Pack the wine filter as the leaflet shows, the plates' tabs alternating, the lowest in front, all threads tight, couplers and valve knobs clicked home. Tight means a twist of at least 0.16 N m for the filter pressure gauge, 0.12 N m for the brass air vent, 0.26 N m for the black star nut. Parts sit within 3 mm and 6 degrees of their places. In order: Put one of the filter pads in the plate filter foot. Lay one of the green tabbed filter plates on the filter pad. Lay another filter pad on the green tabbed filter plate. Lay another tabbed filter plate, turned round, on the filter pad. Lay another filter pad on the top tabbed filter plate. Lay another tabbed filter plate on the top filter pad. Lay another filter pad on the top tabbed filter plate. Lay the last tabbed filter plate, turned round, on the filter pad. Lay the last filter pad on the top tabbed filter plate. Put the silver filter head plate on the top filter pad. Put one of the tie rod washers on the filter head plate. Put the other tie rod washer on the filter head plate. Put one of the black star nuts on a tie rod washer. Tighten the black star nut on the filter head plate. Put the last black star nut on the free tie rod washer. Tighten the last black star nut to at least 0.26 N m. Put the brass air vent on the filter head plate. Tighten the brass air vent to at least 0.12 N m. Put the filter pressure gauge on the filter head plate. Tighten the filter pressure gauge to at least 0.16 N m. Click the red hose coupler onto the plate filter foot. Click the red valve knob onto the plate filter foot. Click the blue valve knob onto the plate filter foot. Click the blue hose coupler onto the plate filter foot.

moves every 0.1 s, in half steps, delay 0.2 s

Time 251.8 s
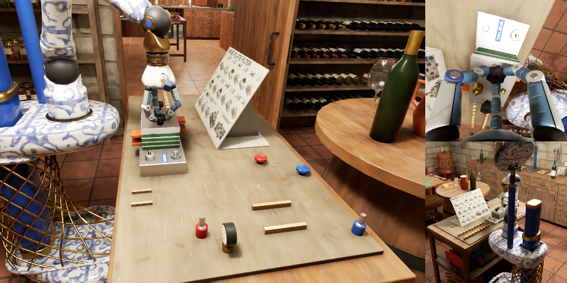C527 R463582443500600501401500512029t500478645i519512645m480512646e394490473

R501500502500496500500t500523488i468484479m531481479
R501500502500494500500t500508497i488494495m512493495
R501500502500488500500t500499500i500500501m500500501
R501500502500478500500t500499500i501500500m499500500
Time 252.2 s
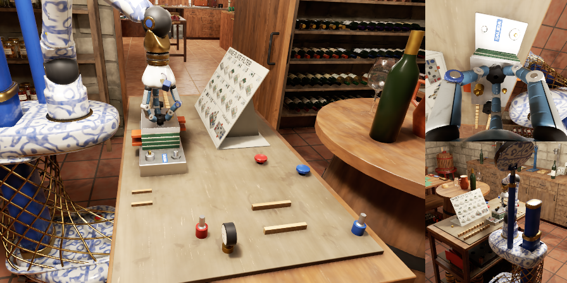C527 R463582443500600500401500514029t500477645i519512645m480512646e394490473

R501500502502460499500t500498500i501500500m499500500
R501502502502440499500t500498500i501500499m499501499
R500500500499416498500t500494500i505502499m495504499e490506483
R500500500499396498500t500492500i507502499m494505499
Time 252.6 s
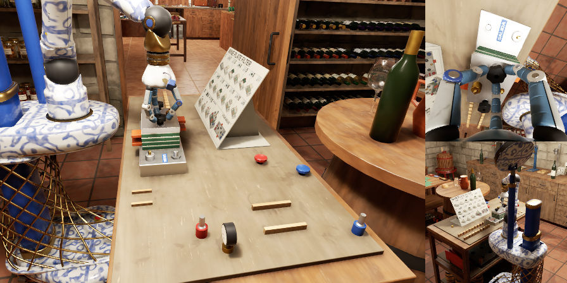C527 R463582443500600500400500498035t500475645i522514647m478513647e394490472

R499500498502388499500t500495501m494503500
R500500500502386499500i503501501m497501501
R500500500502386499500t500499501i501501501e488508474
R498500501502386499500
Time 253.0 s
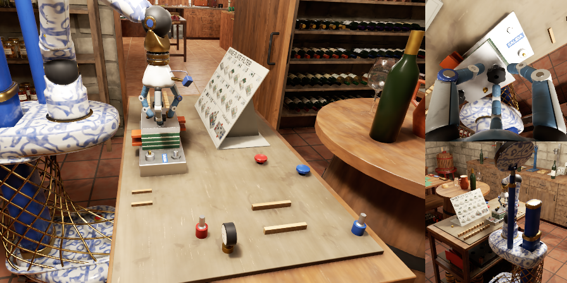C527 R463582443500600500424500435048t500468646i528516646m472517646e392492469

R499500498502388499500e487512470
R500500500499388498500
R500498500499386498500e486516468
R500498500500386500500
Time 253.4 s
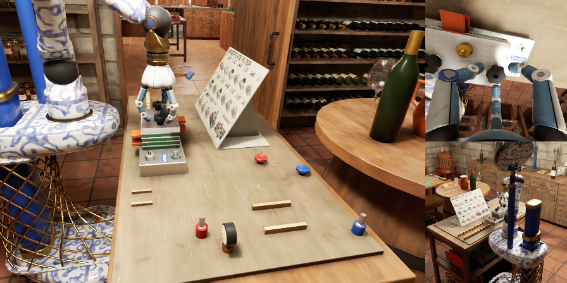C527 R463582444500600500496500400050t500467646i529517647m471517647e389493464

R502500499502388499500
R500500500502388499500e489522461
R500500500500386500500
R499500498500386500500e489528458
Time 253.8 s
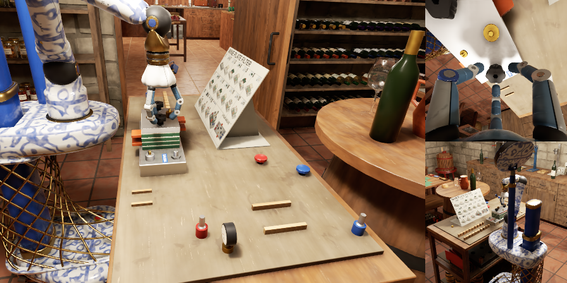C527 R463582443500600500571500429050t500467646i529517647m471517647e387497457

R501500502502388499500
R500500500502388499500e489534458
R500500500500388500500
R500500500500386500500e494536462
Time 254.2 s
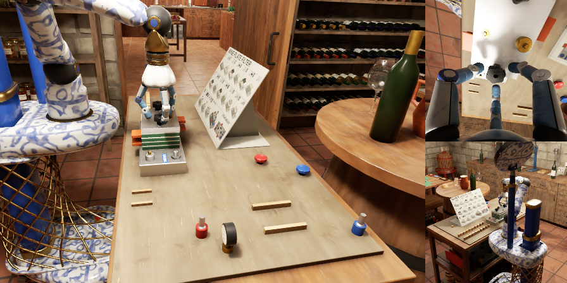C527 R463582443500600500600500504050t500467646i529517647m471517647e384502449

R500500500500386500500
R500500500502388499500e495540464
R500500500500388497500
R500500500499386498500e498542467
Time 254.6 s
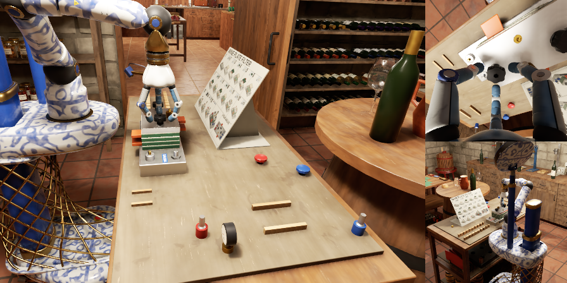C527 R463582443500600500565500576050t500467646i529517647m471517647e383509441

R498500501499386498500
R501500502500388500500
R500500500500388500500e507540475
R500500500500386500500
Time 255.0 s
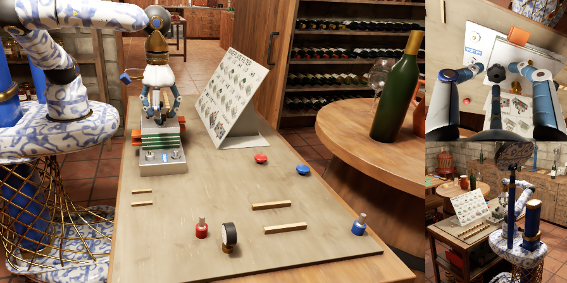C527 R463582443500600500489500599050t500467646i529517647m471517647e382518434

R500502500500386500500
R501500502500386500500e507540480
R500500500502388499500
R499500498502394499500
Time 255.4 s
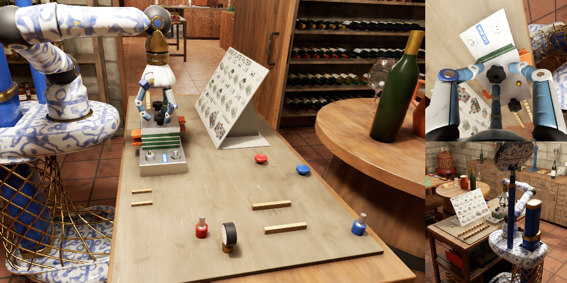C527 R463582443500600500420500560050t500467646i529517647m471517647e384526429

R498500501499432498500
R501500502499474498500
R500500500
hold
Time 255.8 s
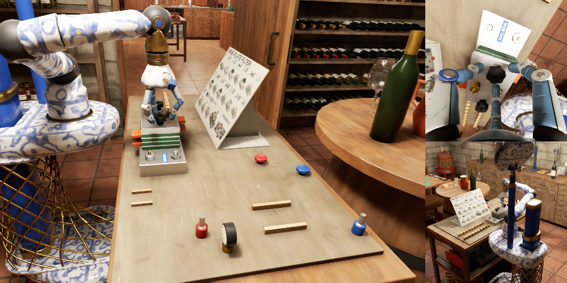C527 R463582443500600500400500495050t500467646i529517647m471517647e385532426

Rt500503500i498498500m503498500
R500500500500502500500t500505500i496497500m505497500
R500500500500504500500i496497500
R500500500500504500500t500505500i495498500m505497500
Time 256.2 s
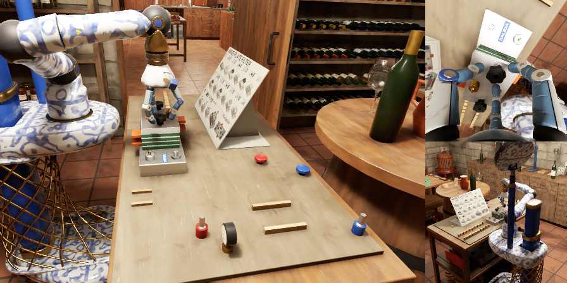C527 R463582443500600500400500493048t500468646i528516647m472516647e385532426

R500498500500506500500t500505500i495498500m505497500
R500498500500510500500t500505500i495498500m505497500e502502499
R500500500500514500500t500505500i496497500m501499499
R500500500500528500500t500501500i499499500m503498499
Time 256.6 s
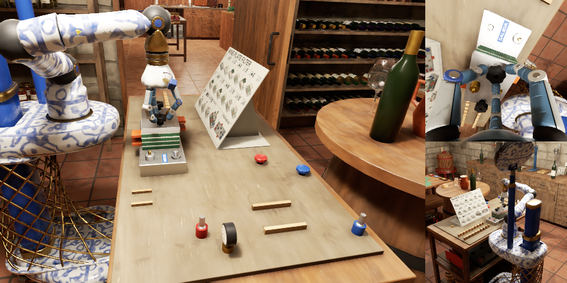C527 R463582443500600500400500497036t500475647i522513647m477513647e385532426

R500500500501546502500t500513494i483490491m519489490
R500500500501574502500t500523488i471484482m531482481e497478510
R500500500498598501500t500525487i468484479m532480479
R500498500498610501500t500525486i467483478m532479477e493464518
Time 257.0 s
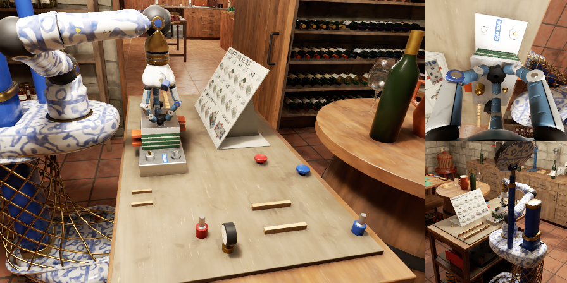C527 R463582443500600501403500523031t500477646i521511646m480513647e384531427

R500498500498614501500t500528484i464482474m535477474
R500498500500614500500t500531481i461480469m538476469
R500498500500614500500t500532480i460479467m539475467e495462524
R500498500501614502500
